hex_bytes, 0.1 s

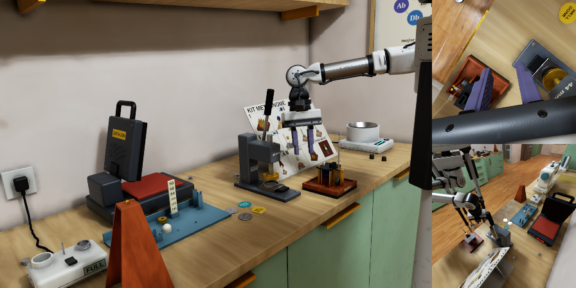R 249 286 991, 3 98 -21, -100 3 0, 32. Camera 446, -2 24 97, 100 7 0

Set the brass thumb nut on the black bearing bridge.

87B8B57F87DA7F6994B4A
